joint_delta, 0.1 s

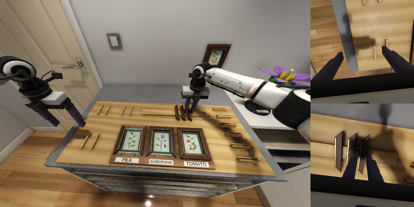R joints 84 24 -88 62 -95 86 -141, 587 -180 39, 0 0 -100, -1 -100 0, 25. L joints 121 73 -123 104 -82 85 28, 419 409 113, 0 0 -100, -1 -100 0, 116. Torso joints 386. Base. Head 3 43. Camera 153 4 501, 73 3 -68, 4 -100 0

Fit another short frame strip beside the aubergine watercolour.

R497500499499498497500500 B500500500
